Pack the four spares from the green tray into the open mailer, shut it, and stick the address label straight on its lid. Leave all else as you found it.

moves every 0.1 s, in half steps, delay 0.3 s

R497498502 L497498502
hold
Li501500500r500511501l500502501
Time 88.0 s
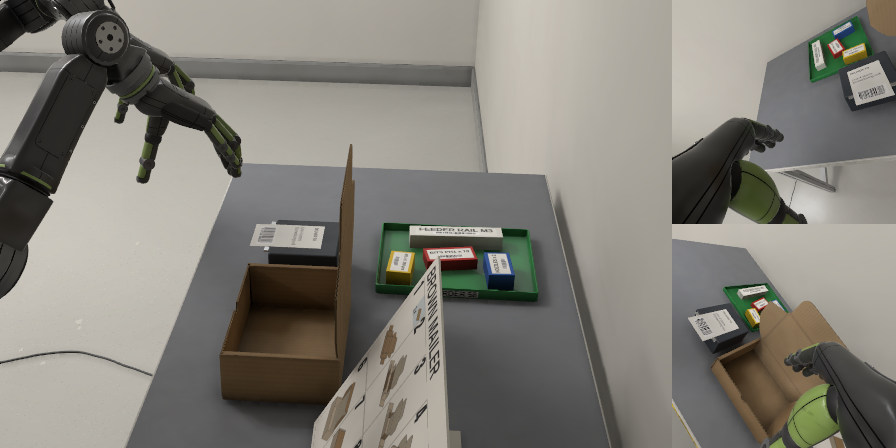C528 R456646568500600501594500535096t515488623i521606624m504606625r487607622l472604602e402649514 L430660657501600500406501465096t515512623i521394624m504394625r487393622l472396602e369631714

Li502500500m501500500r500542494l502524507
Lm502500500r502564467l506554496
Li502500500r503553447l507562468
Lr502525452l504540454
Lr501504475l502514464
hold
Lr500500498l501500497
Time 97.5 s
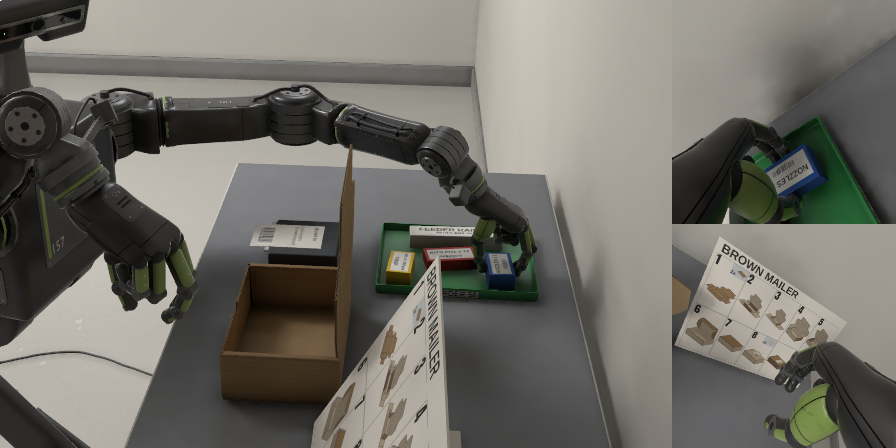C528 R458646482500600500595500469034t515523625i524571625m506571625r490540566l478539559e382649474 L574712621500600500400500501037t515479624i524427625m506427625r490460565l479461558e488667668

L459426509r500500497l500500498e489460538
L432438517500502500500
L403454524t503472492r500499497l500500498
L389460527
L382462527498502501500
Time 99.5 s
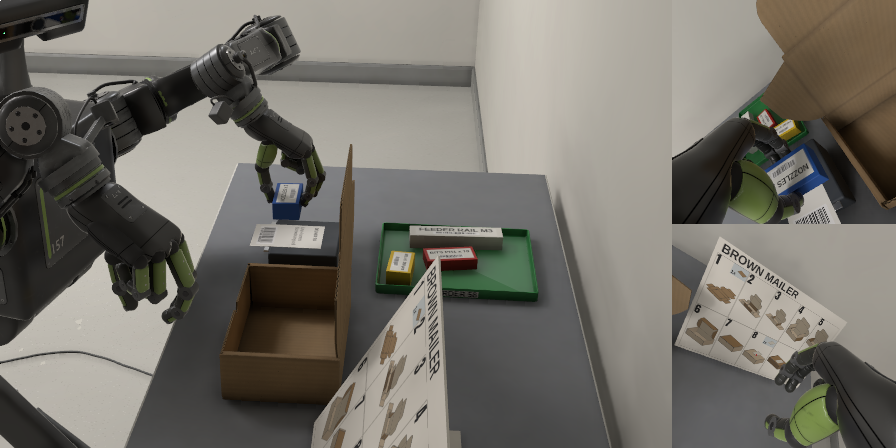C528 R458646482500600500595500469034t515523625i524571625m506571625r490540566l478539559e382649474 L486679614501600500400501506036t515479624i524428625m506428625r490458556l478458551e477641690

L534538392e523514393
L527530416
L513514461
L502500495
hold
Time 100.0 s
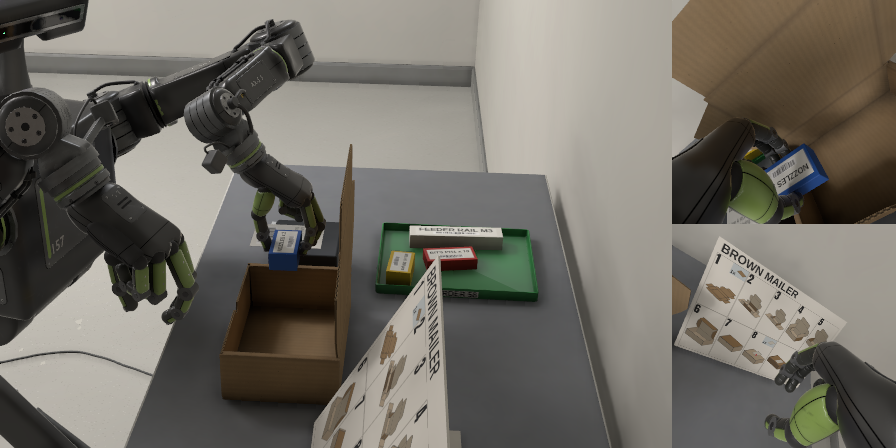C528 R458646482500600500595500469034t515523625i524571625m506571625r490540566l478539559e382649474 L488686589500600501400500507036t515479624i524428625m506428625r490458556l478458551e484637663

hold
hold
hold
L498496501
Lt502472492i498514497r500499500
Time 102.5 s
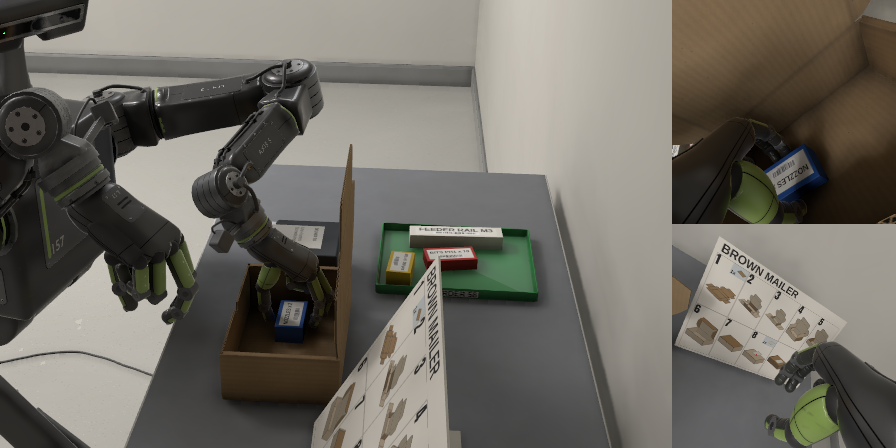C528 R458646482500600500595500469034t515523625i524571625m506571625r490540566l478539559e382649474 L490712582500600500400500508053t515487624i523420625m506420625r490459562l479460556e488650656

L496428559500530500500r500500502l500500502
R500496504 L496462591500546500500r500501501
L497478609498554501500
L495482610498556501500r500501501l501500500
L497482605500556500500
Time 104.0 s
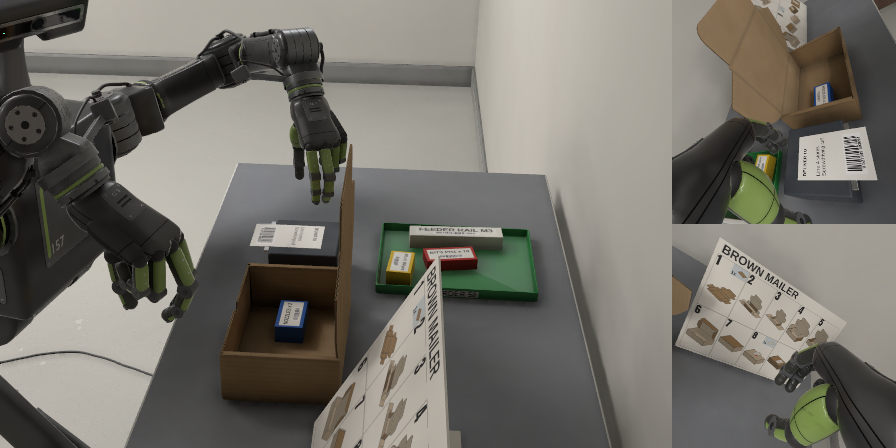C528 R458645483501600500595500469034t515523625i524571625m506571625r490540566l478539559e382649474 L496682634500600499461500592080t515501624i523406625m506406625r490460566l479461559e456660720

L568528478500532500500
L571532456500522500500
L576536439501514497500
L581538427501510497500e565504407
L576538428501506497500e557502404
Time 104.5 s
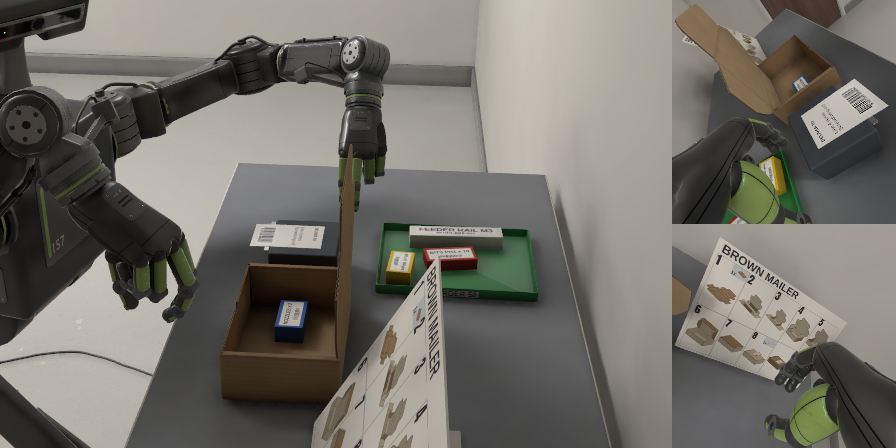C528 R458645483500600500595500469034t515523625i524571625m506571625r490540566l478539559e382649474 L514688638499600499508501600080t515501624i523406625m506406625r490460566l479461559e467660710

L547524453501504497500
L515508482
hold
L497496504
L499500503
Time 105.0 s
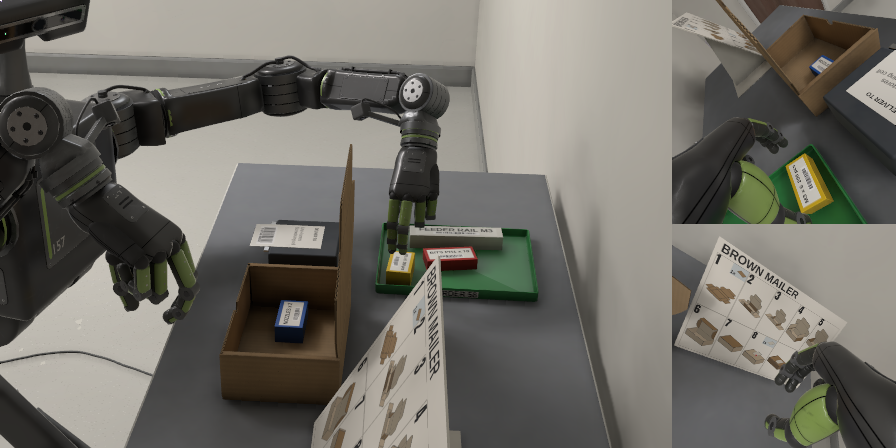C528 R458646482500600500595500469034t515523625i524571625m506571625r490540566l478539559e382649474 L534698621499600500518500598080t515501624i523406625m506406625r490460566l479461559e482662688

L499522498500498500500
L496544497
L496550500500498500500
L497544502t500493500i500506500m500506500
L498528505t500488500i500512500m500512500
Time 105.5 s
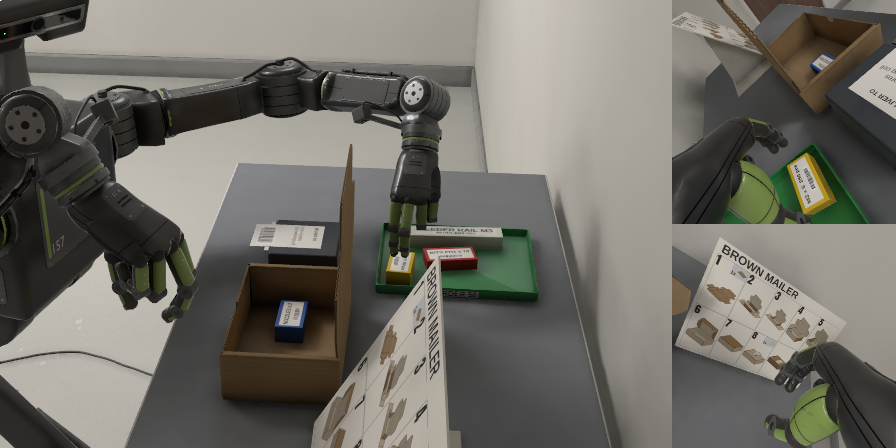C528 R458645483501600500595500469034t515523625i524571625m506571625r490540566l478539559e382649474 L534699621500600500517500598080t515501624i523406625m506406625r490460566l479461559e482662688

L499514507t500498500i500501500m500501500
L499508507t501493500i500502500m500502499r500500499l500500499
L499510507t501482500i499506500m500505499r500500497l500500497
L498506505t502471497i499514500m500513498
Lm500513499r500500497
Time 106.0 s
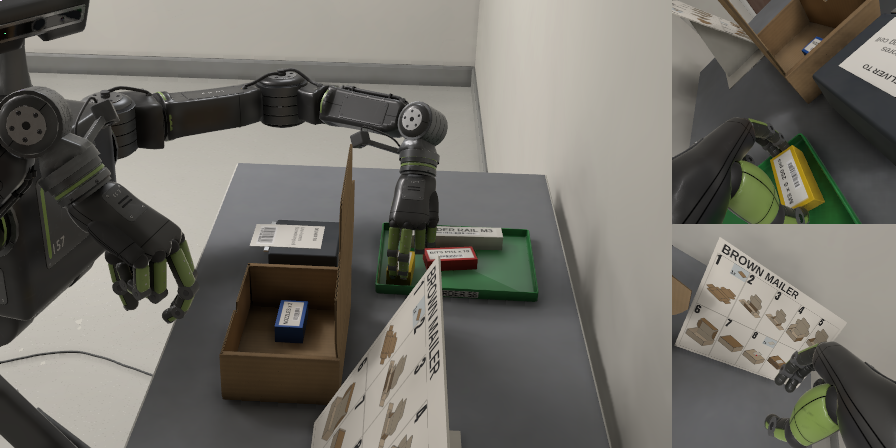C528 R458645482500600500595500469034t515523625i524571625m506571625r490540566l478539559e382649474 L534710621500600500516500599068t515495624i524412625m506412626r490460566l479461559e482667690

Lt502472496i499518499m499517498r500500497l501499498
L499502503l501499498
L499496503r500500497l501499498
Re500500500 L499464503t502471495m500516498r500500497l500500498e502480499
L496430505e498464501
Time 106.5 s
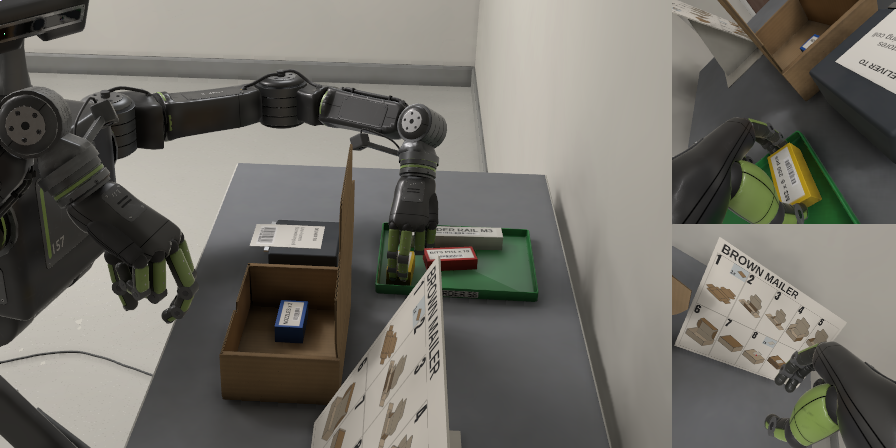C528 R458645482500600500595500469034t515523625i524571625m506571625r490540566l478539559e382649474 L534711622500600500516500599065t515490625i523411625m507411625r490460563l479461556e481668690

L478410510500498500500i499516499r500499497l500500498
L458412519
L435416532500496500500
L419418540500494500500t501471495r499499499l500499499
L415422540500492500500
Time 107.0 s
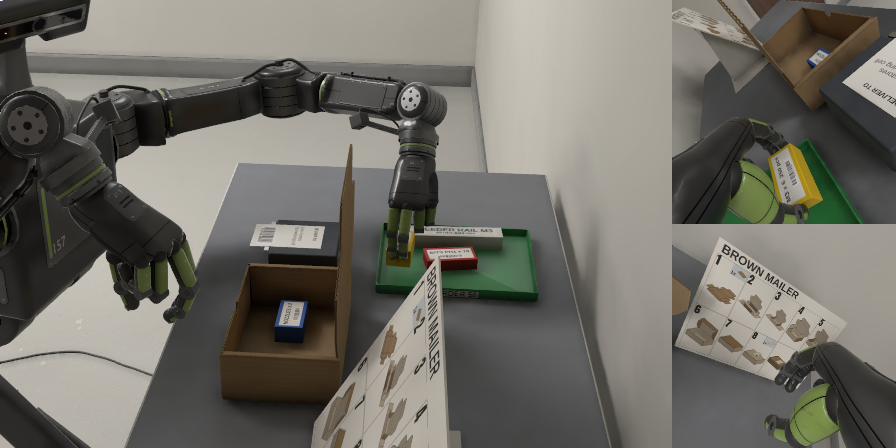C528 R458646482500600500595500469034t515523625i524571625m506571625r490540566l478539559e382649474 L532699623500600500516500599064t515491625i523412625m506412625r491460559l479460553e481662691

L416426533500490500500t501472496i500515499m500514498r499499499e453480556
L420436517498486501500e460480543
L427444500499480503500t501474496i499514499m500513498r500499499e467484532
L430456477501470502500t501474497i499513500r500498499e477484520
L433462457501460502500t501475497l500500499
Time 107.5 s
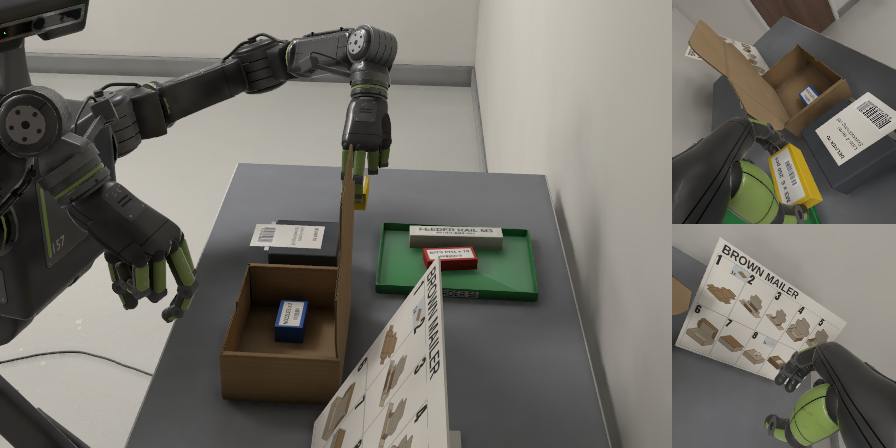C528 R458645483500600500595500469034t515523625i524571625m506571625r490540566l478539559e382649474 L512679632501600500509500600064t515492624i523413625m506412625r490458557l479459552e470656707

L436472439501452502500t501476497m499512499
L442480425498448501500
L448490415498444501500t501474496m499513498
L456496408500442500500t502473496i499514499m500514498e531440441
L465504405500444500500e536432421
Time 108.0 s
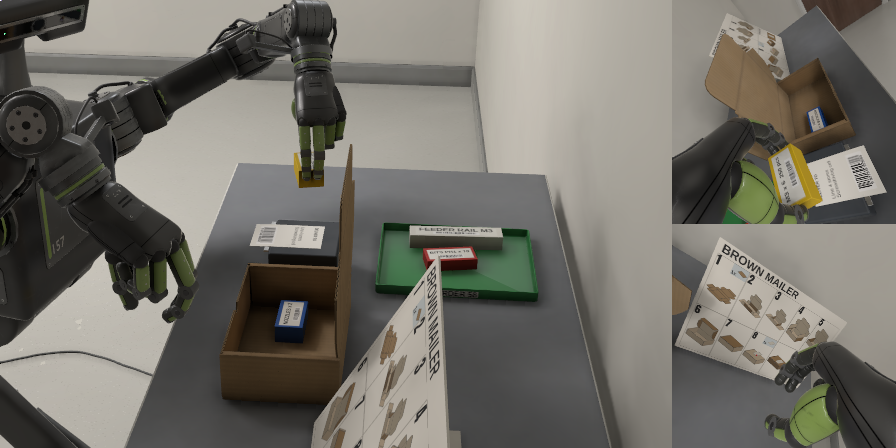C528 R458645483500600500595500469034t515523625i524571625m506571625r490540566l478539559e382649474 L494668624500600501478499598065t515492624i524413626m507412625r490457556l478458551e464651711

L477512405498448501500t502472496i499515499e534436405
L489522406498450501500
L498530402500450500500
L506536396500450500500
L512542390498450501500t502473496i499514499
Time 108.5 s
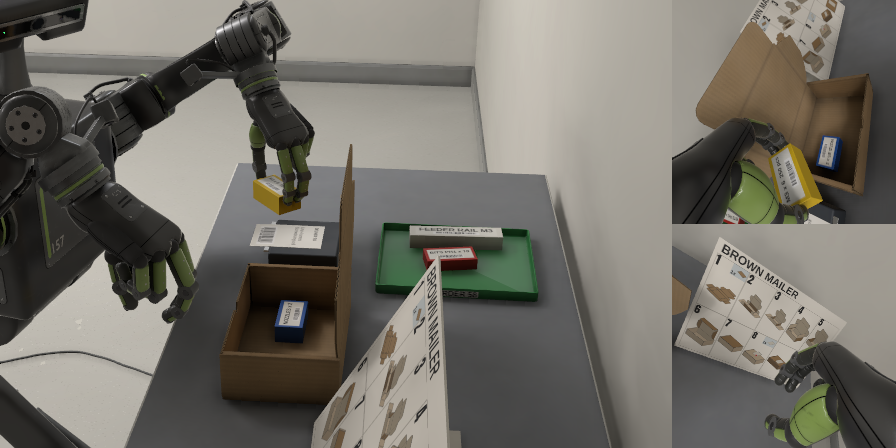C528 R458646482500600500595500469034t515523625i524571625m506571625r490540566l478539559e382649474 L484669600500600500434500575064t515492624i524413625m507412625r490457556l478459551e473636693

L514544389498450501500e506482346
L514544389499450498500e493492344
L512544390499450498500t502474497i499513500m499513498e483506342
L512542397500452500500
L506526437497470499500
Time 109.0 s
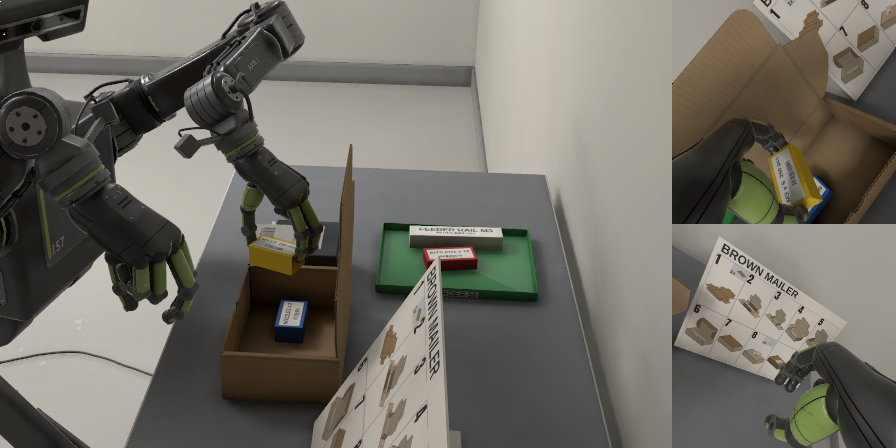C528 R458646482500600500595500469034t515523625i524571625m506571625r490540566l478539559e382649474 L486679571499600500408499538064t515492624i524413625m507412625r490457556l478459551e479627656

L501508481497488499500
Lt502472496i499514499m499514498
hold
hold
hold
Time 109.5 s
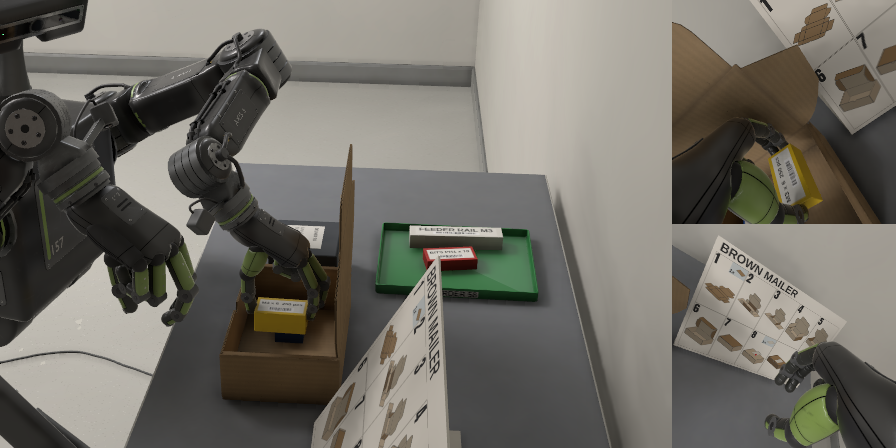C528 R458646482500600501595500469034t515523625i524571625m506571625r490540566l478539559e382649474 L488688549500600500400500507065t515492624i524413626m506412625r490457556l478459551e475630628

L498524501
L497554502
L497574504
L497576504t501473496m500513498
L497568504e517552489
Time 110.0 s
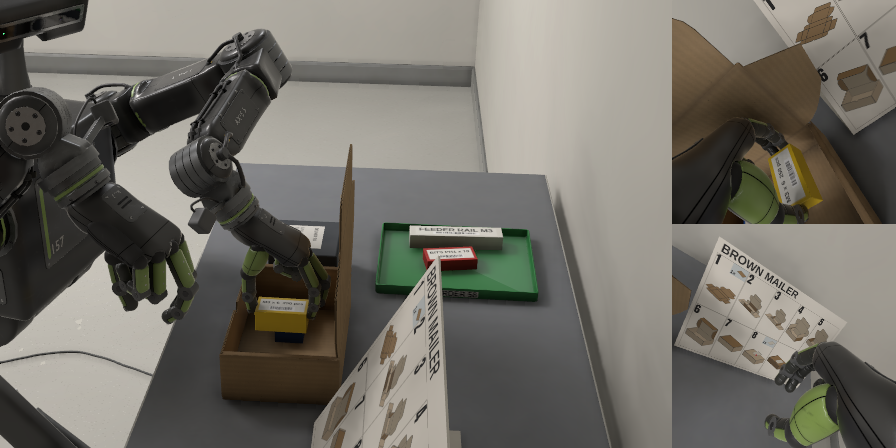C528 R458646482500600500595500469034t515523625i524571625m506571625r490540566l478539559e382649474 L488690550500600500400500507064t515492624i524413625m506413625r490457556l478459551e475631628

L497554502t501480498i499510500m500510499e513546490
L499534503500500500500t500493500i500503500m500503500e510536492
L499518503t500501500i500499500m500499500e507526496
Lt500503500i500497500m500497500
Lt500504500i500495500m500495500
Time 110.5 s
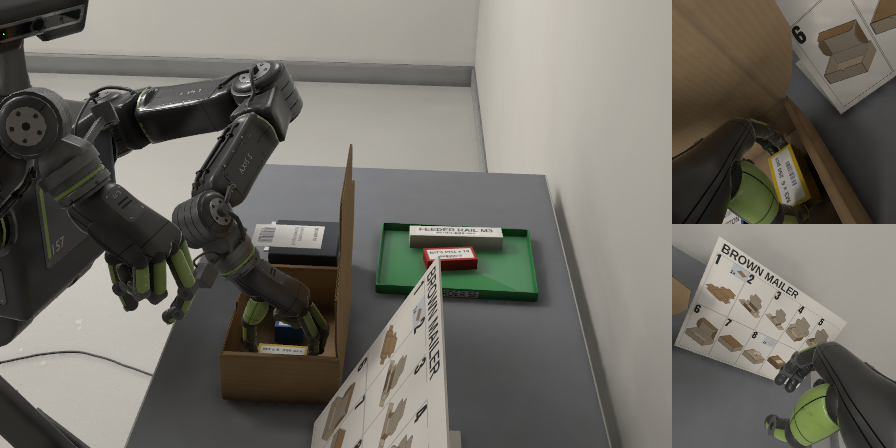C528 R458646482500600500595500469034t515523625i524571625m506571625r490540566l478539559e382649474 L488709550500600500400500507065t515492624i524413625m506412625r490457556l478459551e480642625

Lt500509500i500491500m500492500r500502504l500501503
Lt500507500i500496500m500496500r500501503
Lt500503500i500499500m500499500r500502507l501502506
Lr500501503l501501503
hold
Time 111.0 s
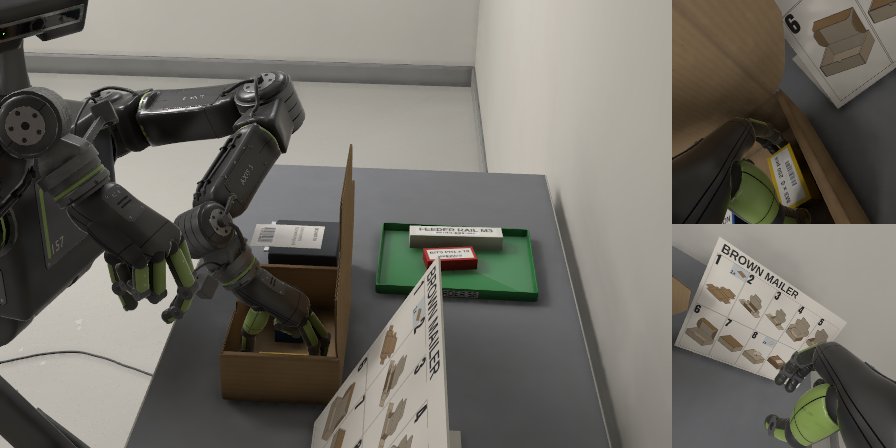C528 R458646482500600500595500469034t515523625i524571625m506571625r490540566l478539559e382649474 L488711550500600500400500507076t515498624i524407626m506407625r490457556l478459551e481646625

L497498504t500499500r500500502l500500502
hold
hold
Lr500500502l500500502
hold
L499468503
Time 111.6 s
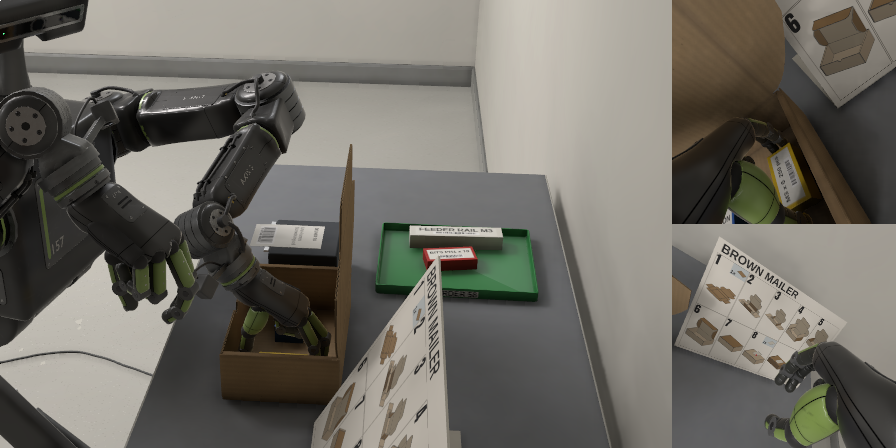C528 R458646482500600500595500469034t515523625i524571625m506571625r490540566l478539559e382649474 L488711550500600500400500507080t515501624i524406626m506406625r490459562l478461557e481646625

L499418503r500501501l501500501
L499386510t500510499i500491500m500490500
L496388521r500501501
L494416551500498500500e496452546
L493452591e507464578
L490474618500496500500e513478602
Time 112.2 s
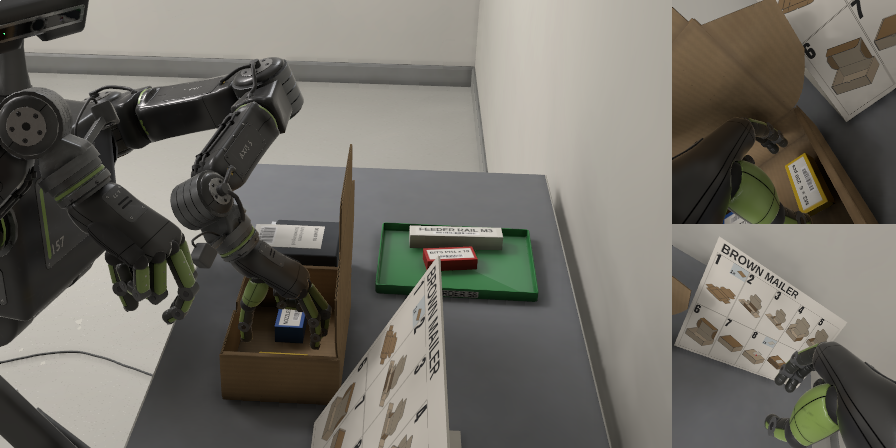C528 R458646482500600500595500469034t515523625i524571625m506571625r490540566l478539559e382649474 L488697551500600500400500507083t515502624i524404626m506404626r490460565l479461560e479639628

L487484629i500498499e510488609
L487484629501496502500e503490613
L486486627501496502500e495496615
L486484627503496501500e487502617
L487486629503496501500e479510622
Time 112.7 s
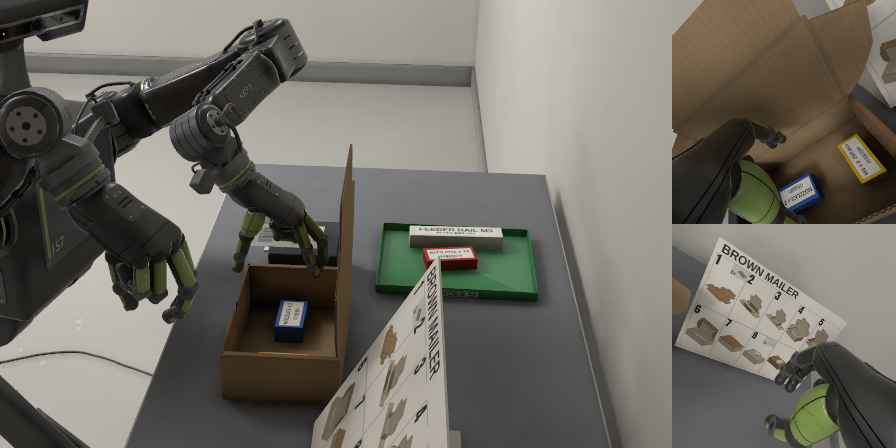C528 R458645482500600500595500469034t515523625i524571625m506571625r490540566l478539559e382649474 L486684574501600499400501505096t515510623i524398626m506396626r490460566l479461560e481631650

L493486623500496500500e469516620
L502492615501496502500e464526616
L522498597503496501500
L546506578503496501500
L571516557500496500500
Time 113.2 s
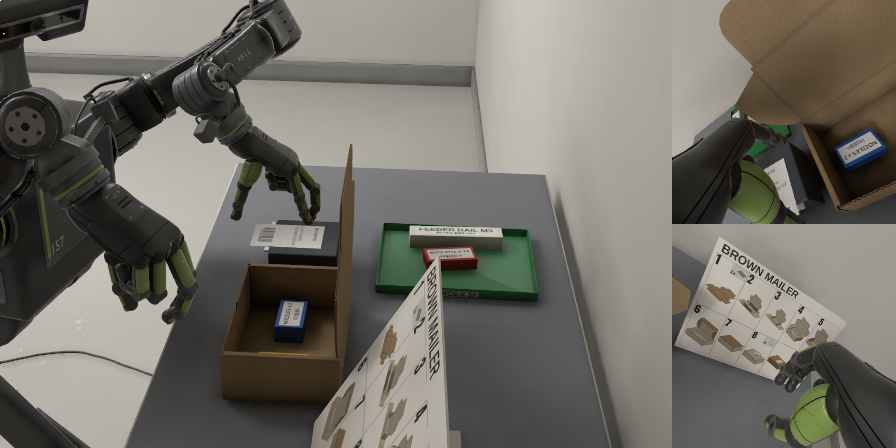C528 R458646482500600500595500469034t515523625i524571625m506571625r490540566l478539559e382649474 L483681607501600499400501501096t515510623i523400626m506396625r490460566l479461560e476632683

L594526537500496500500
L611532523500496500500
L619534516500494500500e509524500
L621534515e513518490
L619532512501496497500e518516483
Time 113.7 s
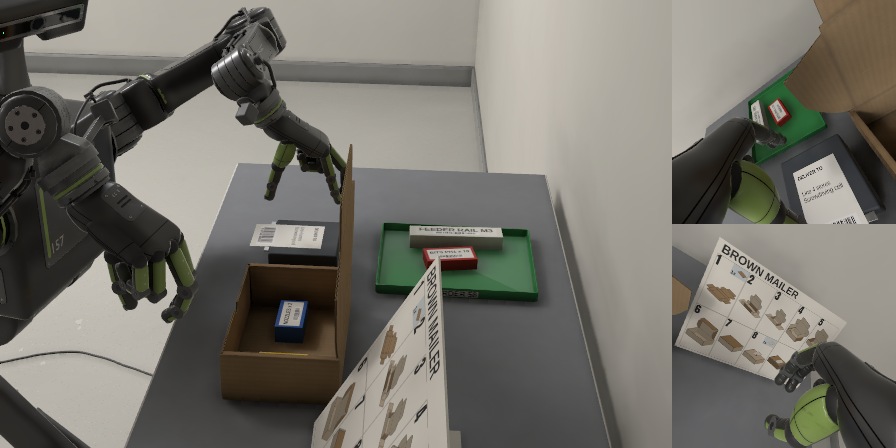C528 R458645482501600500595500469034t515523625i524571625m506571625r490540566l478539559e382649474 L494682625500600499400500498096t515510623i523400626m506396625r490460566l479461560e470643702

L620534513501496497500e524518473
L621534513501496497500e527518467
L621534513498496497500e529518461
L620534511498496497500e531518453
L593524510
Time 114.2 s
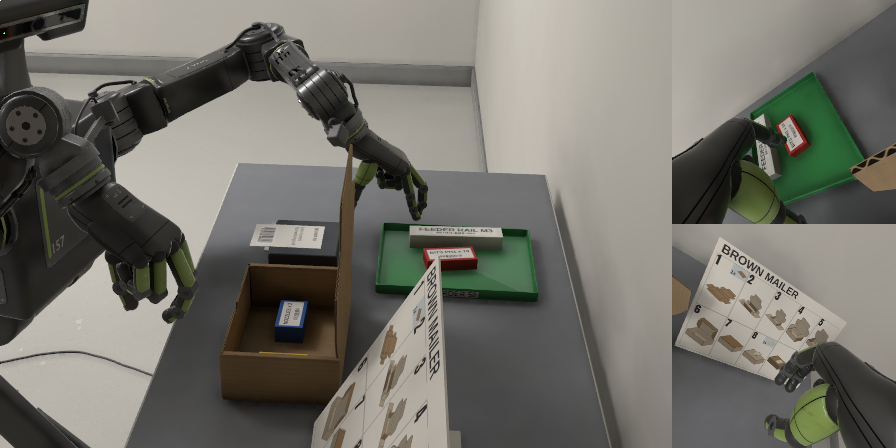C528 R458646482500600500595500469034t515523625i524571625m506571625r490540566l478539559e382649474 L529693630499600500400499493096t515510623i523400626m506396625r490460566l479461560e474649699

L543510503
hold
L498496497
hold
hold
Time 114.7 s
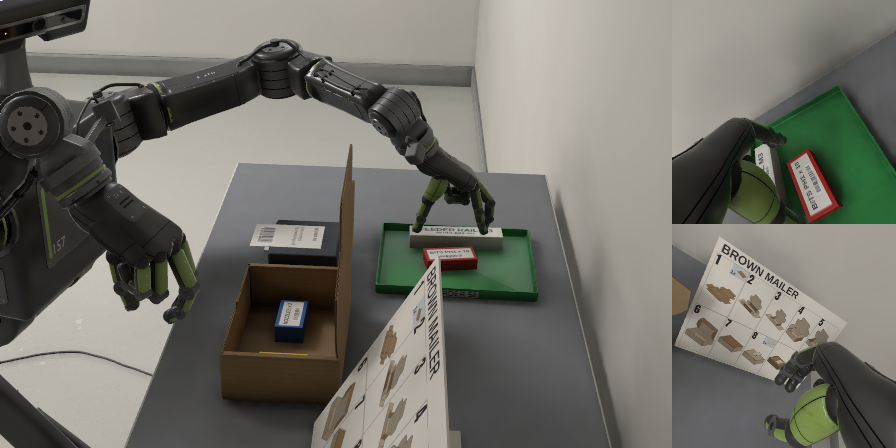C528 R459646482500600500595500469034t515523625i524571625m506571625r490540566l478539559e382649474 L555700633499600500400499491096t515510623i523400626m506396625r490460566l479461560e480653690

hold
hold
L499498498
hold
hold
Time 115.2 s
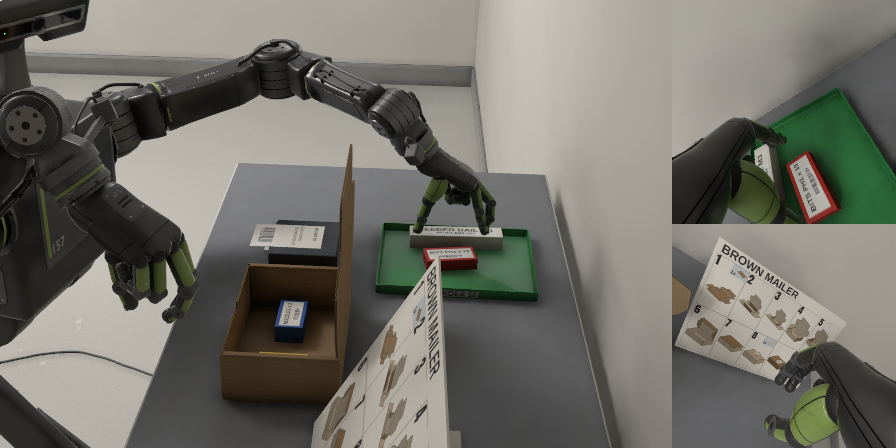C528 R458645482500600500595500469034t515523625i524571625m506571625r490540566l478539559e382649474 L555700632500600500400500491096t515510623i523400626m506396625r490460566l479461560e480653690

hold
L497524504500498500500
L497548504500496500500
L497556504
L498548501t500491501i500501499m500505500
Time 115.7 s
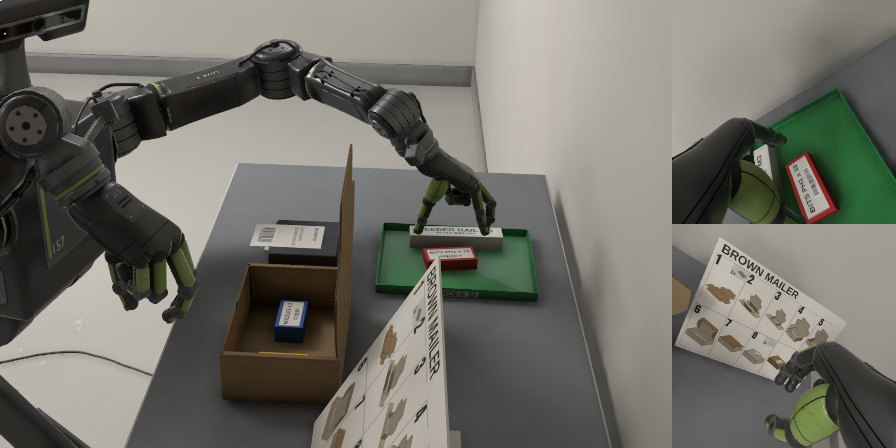C528 R458645482500600500595500469034t515523625i524571625m506571625r490540566l478539559e382649474 L555700632500600500400500491096t515510623i523400626m506396625r490460566l479461560e480653689

L498534501t500486501i500507499m500511500
L498520501m500512500
Lt500501500i501503499m500505500
Lt501490501i500497500r500500499l500500499
Lt501478501i500503502m500506500r500500497l500500497
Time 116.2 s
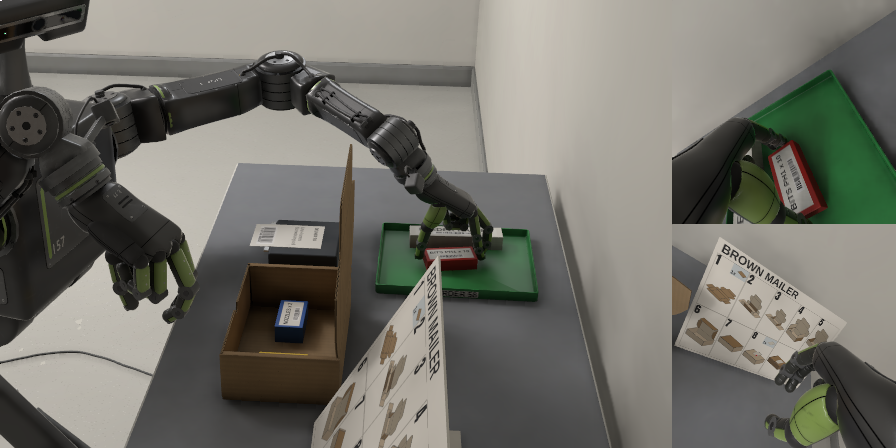C528 R458645482500600500595500469034t515523625i524571625m506571625r490540566l478539559e382649474 L555712632500600500401500489086t515503624i523403627m506401625r490460566l479461560e481658689

Lt502467500i499508503m500511500
L499494503t501472500i499510503m500514500r500500497
L499462503t501471498i499515502m500517499r500500497l501499498e499482498
L494430501i499517502m499518499l501499498e496466500
L472420495i499515502r500500497l501499498e488464511
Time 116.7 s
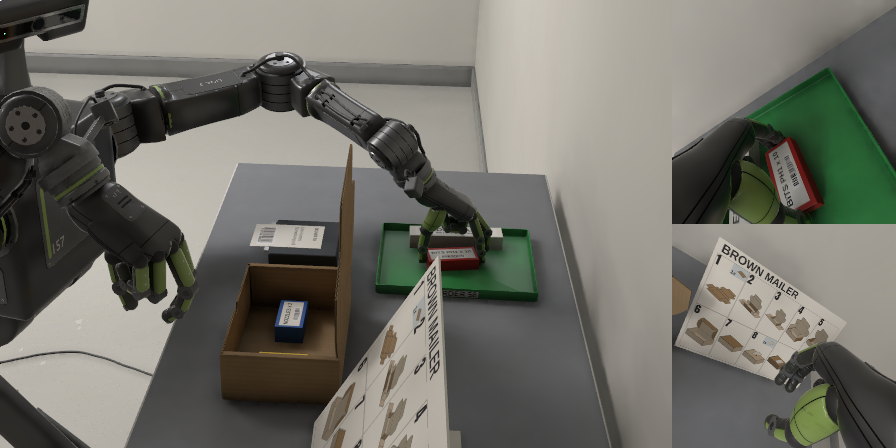C528 R458645482500600500595500469034t515523625i524571625m506571625r490540566l478539559e382649474 L555713632500600500401500489081t515499625i524402626m506403625r490460564l479461558e481659689

L442432491500502500500t502468498i499512501m500513499r500500497l500500498e484470520
L413446487500504500500
L392456482500506500500i499511501r500499497l500500498
L382462481
L381462479499504503500e481478520
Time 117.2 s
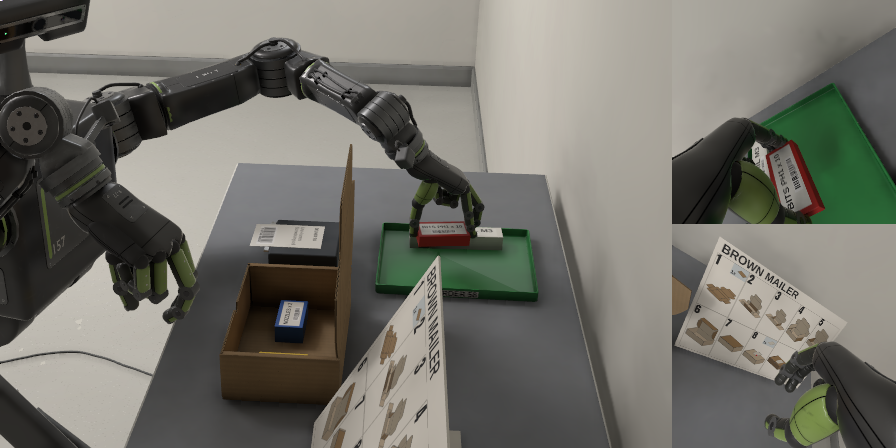C528 R458646482500600500595500469034t515523625i524571625m506571625r490540566l478539559e382649474 L551701632500600500401500489081t514501624i524404627m506407626r490460560l479460555e479652692

L381462479499506503500i499511501r499499499l500499498e483474514
L382462477501506502500e488472507
L385466470501506502500e497470490
L389468461501506502500i499511501r500498499e505466476
L394472449501506502500e513458454
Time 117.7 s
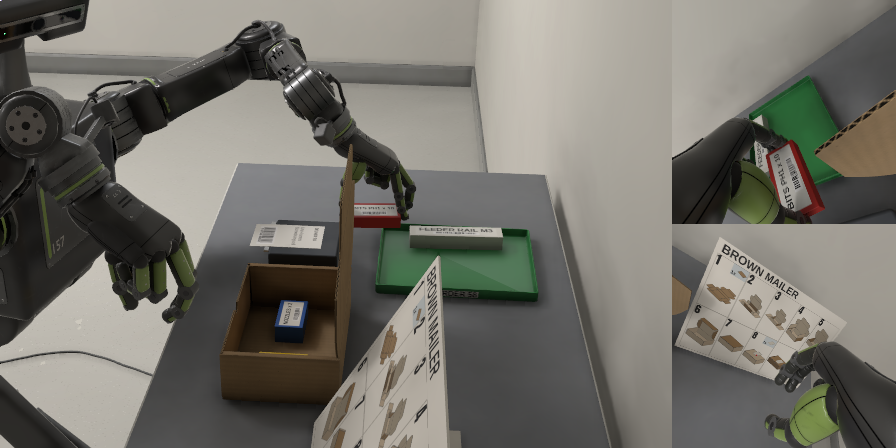C528 R458645482500600500595500469034t515523625i524571625m506571625r490540566l478539559e382649474 L519689626501600500400501494081t515501624i524404627m506407626r490459557l479459552e473646699

L400476435499506503500e519452432
L404480423499506503500e521448410
L411484414501506502500e519448394
L427490410501506502500e515456387
L445496409499506503500e509468389
